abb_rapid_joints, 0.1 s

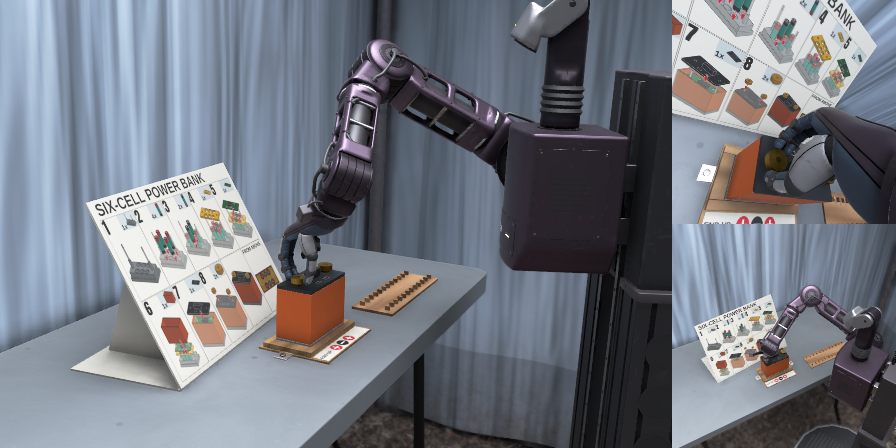R joints 122 -6 -125 101 95 -80 143, 457 41 125, -1 0 -100, 68 -73 0, 26, tips 13 20 104, 21 58 105, 5 60 105, -8 35 48, -18 35 44. Torso joints 575. Base. Camera 356 1251 505, 4 -97 -23, -100 -4 3
MoveAbsJ [121.7,-5.7,-124.9,100.6,95.0,-79.8,143.0], vmax, fine, tool0;
g_MoveTo 26.2;
Set_thumb [12.9,19.9,104.1];
Set_index [20.6,57.9,105.0];
Set_middle [5.3,59.5,105.4];
Set_ring [-8.3,34.9,47.9];
Set_little [-18.4,34.7,43.5];
Set_torso [575.2];
Set_base [0.0,0.0,0.0];

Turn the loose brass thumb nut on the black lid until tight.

MoveAbsJ [122.5,2.6,-124.6,112.8,76.7,-69.0,128.3], vmax, fine, tool0;
g_MoveTo 27.5;
Set_thumb [12.9,20.0,104.1];
Set_index [20.1,59.3,105.0];
Set_middle [5.2,58.9,105.3];
Set_ring [-8.3,33.9,52.5];
Set_little [-17.9,33.2,47.6];
Set_base [0.0,0.1,0.0];
